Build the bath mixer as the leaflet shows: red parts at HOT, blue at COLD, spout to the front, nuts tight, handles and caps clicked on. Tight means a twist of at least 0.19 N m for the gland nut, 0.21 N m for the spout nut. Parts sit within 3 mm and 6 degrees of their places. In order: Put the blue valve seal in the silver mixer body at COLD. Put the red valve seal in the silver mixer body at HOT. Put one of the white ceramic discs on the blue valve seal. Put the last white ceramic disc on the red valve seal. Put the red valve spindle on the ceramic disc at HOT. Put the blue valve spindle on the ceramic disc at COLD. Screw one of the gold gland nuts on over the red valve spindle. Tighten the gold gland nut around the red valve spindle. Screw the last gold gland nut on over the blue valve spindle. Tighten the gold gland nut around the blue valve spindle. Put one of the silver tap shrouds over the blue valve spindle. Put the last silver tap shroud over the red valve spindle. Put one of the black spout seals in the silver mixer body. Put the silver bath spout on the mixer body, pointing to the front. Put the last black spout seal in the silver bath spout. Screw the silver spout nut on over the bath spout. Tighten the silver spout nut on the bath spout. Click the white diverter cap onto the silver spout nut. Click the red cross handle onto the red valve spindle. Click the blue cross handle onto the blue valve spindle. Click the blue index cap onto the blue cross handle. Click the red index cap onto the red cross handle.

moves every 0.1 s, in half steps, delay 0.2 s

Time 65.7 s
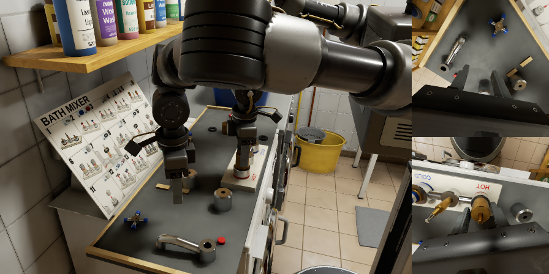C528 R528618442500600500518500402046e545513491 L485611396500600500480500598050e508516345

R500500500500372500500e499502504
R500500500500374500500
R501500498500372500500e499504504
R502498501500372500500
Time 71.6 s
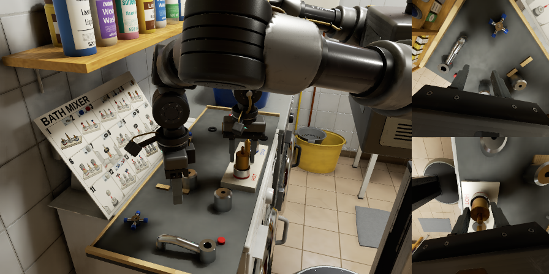C528 R528618442500600500400500495046e543518494 L485611396500600500480500598050e508516345

R500500500500374500500e505486491
R500500500500374500500e500500500
R500500500500374500500
R500500500500372500500e499502504
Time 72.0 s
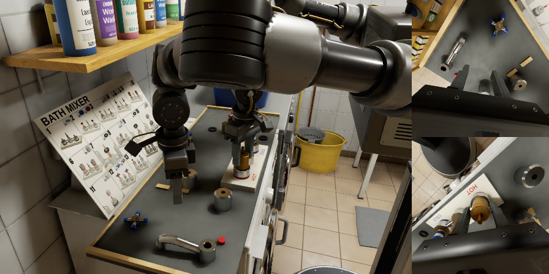C528 R528618442500600500439500420046e545513491 L485611396500600500480500598050e508516345

R500500500500372500500e499502504
R500500500498374499500e498506506
R499500502500374500500e501496498
R502500501500374500500e502496501
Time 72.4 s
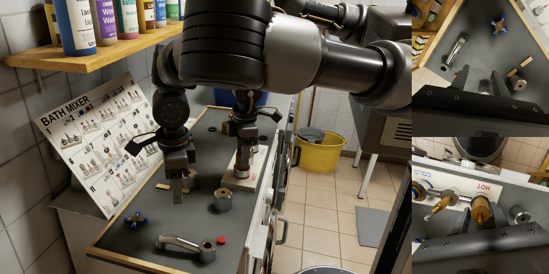C528 R528618442500600500523500403046e544514491 L485611396500600500480500598050e508516345

R502500501500374500500e500500500
R500498500500372500500e500500500
R500500500500374500500e499504502
R500500500500374500500e500500500
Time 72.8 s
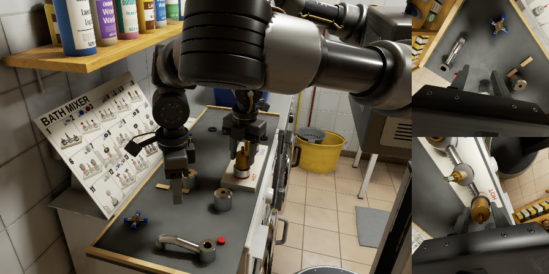C528 R528618442500600500590500455046e545513491 L485611396500600500480500598050e508516345

R500500500500374500500e499504502
R500500500500372500500
R500500500500374500500e500500500
R500498500500374500500
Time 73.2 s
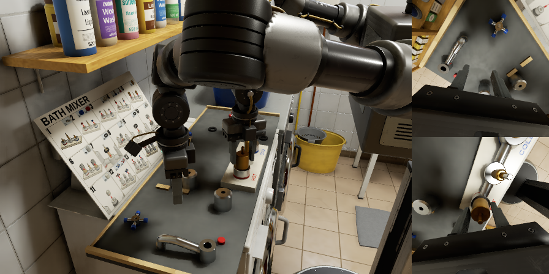C528 R528618442500600500591500541046e544514491 L485611396500600500480500598050e508516345

R501500498498382499500
R502500501500422500500
R502500501500466500483
hold
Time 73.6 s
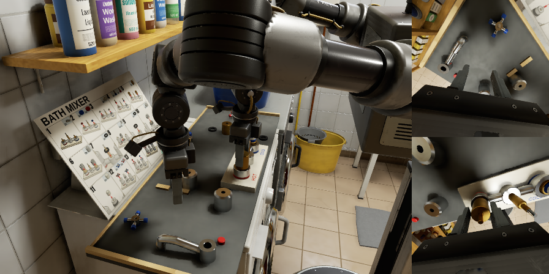C528 R528618442500600500529500596046e545512490 L485611396500600500480500598050e508516345

hold
hold
hold
hold
R500500500500550500500
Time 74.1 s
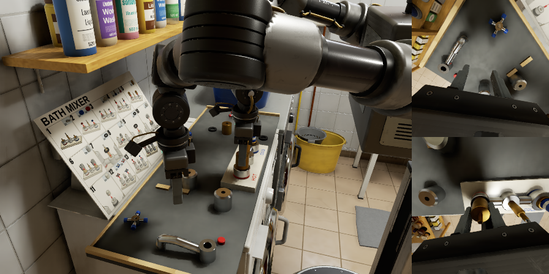C528 R528618442500600500514500599037e546511489 L485611396500600500480500598050e508516345

R500498500500598500500
R500498500500624500500
R500498500500628500500
R500500500500628500500
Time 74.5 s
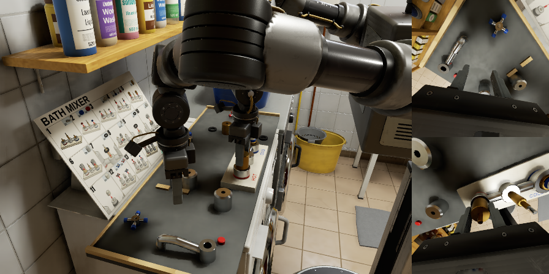C528 R528618442500600500554500584037e545513491 L485611396500600500480500598050e508516345

R500500500500626500500
R500500500500626500500
R500500500500626500500
R500500500499628502500
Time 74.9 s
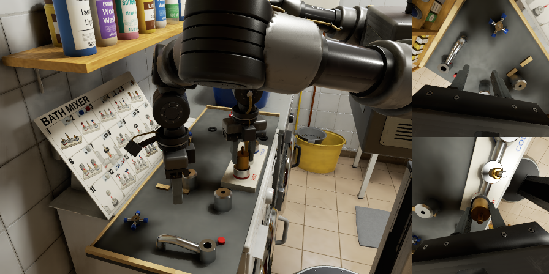C528 R528618442500600501599500513037e543519494 L485611396500600500480500598050e508516345

R500500500499628502500e496522510
R500500500499626502500e499504507
R500500500500626500500e500500500
R500500500500628500500e500496503
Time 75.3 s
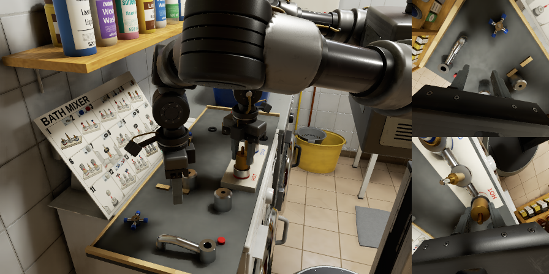C528 R528618442500600500573500431037e542525496 L485611396500600500480500598050e508516345

R500500500500628500500
R500500500500628500500e500498500
R500500500500628500500
R500500500500626500500e501492498
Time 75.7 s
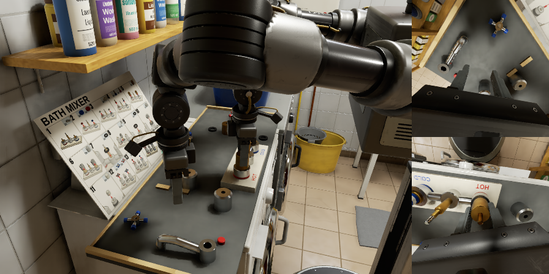C528 R528618442500600500493500400037e542526496 L485611396500600500480500598050e508516345

R500500500500626500500
R500500500500626500500e501492498
R500500500500626500500e500498500
R500500500500626500500e501492498
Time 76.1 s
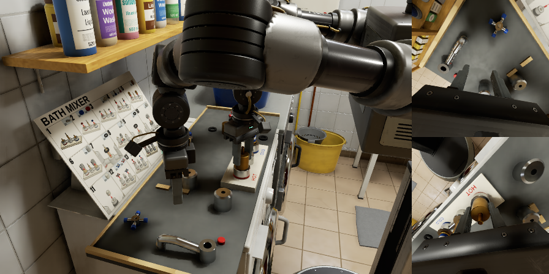C528 R528618442500600500418500442037e542526496 L485611396500600500480500598050e508516345

R500500500500628500500
R500500500500626500500e500498503
R500500500500626500500e500500500
R500500500500628500500e500498500
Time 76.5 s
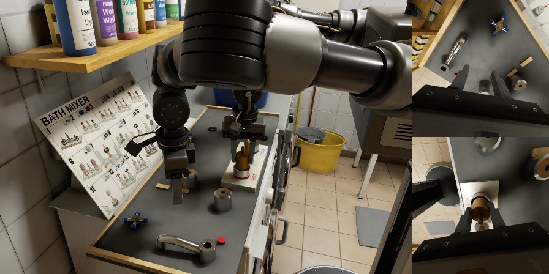C528 R528618442500600500403500526037e542526496 L485611396500600500480500598050e508516345

R500500500500620500500e500500500
R500500500500580500500
R500500500500534500514
R500500500500506500509
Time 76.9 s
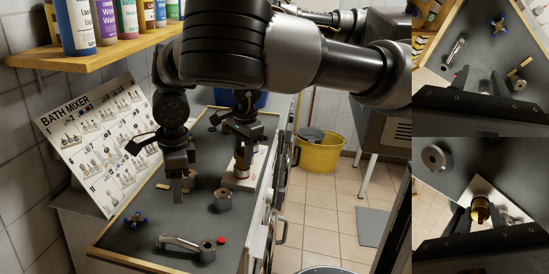C528 R528618442500600500454500589037e542526496 L485611396500600500480500598050e508516345

hold
hold
R502498501500492500500
R502498501500450500500
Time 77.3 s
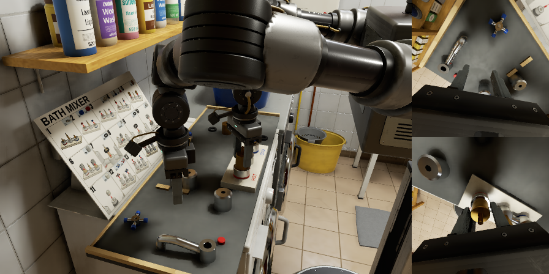C528 R528618442500600500460500592046e542526496 L485611396500600500480500598050e508516345

R500500500500404500500e505472491
R500500500500378500500
R500500500500372500500
R500498500500372500500
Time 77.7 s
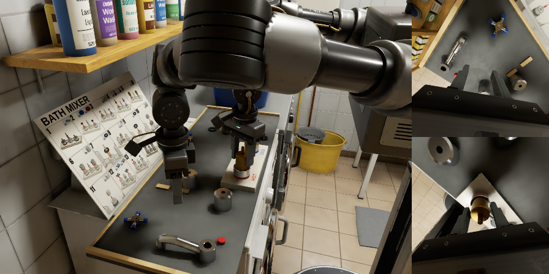C528 R528618442500600500425500567046e542524496 L485611396500600500480500598050e508516345

R500500500500372500500e509466484
R502500501500374500500
R502500501500370500500
R500498500500372500500e504486495
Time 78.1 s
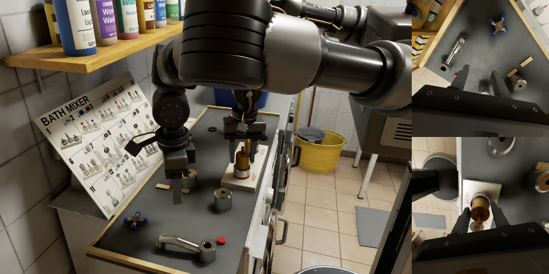C528 R528618442500600500401500484046e543518493 L485611396500600500480500598050e508516345

R500498500500372500500e500498503
R500500500500372500500
R499500502500372500500e500498500
R500500500500372500500
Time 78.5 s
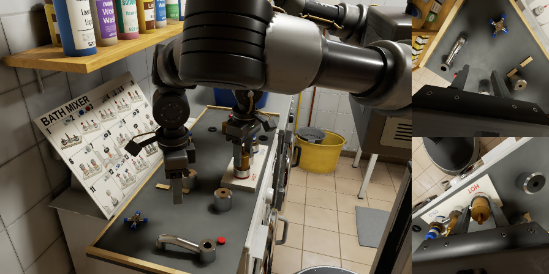C528 R528618442500600500450500413046e544514491 L485611396500600500480500598050e508516345

R501500498498380499500e498508506
R500500500500422500500
R500500500500468500483
hold
